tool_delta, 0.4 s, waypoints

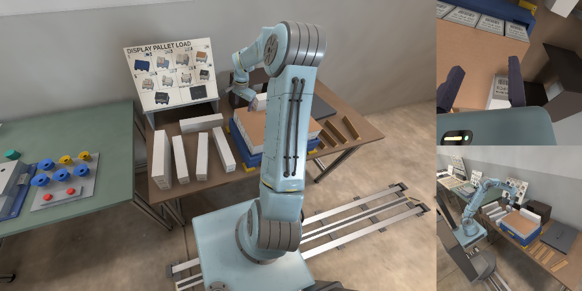R 95 511 644, -1 100 1, -72 -2 70, 65. Base. Camera 770, 0 80 60, 100 0 0

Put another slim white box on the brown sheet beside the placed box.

R635544518500501466500 B500500500
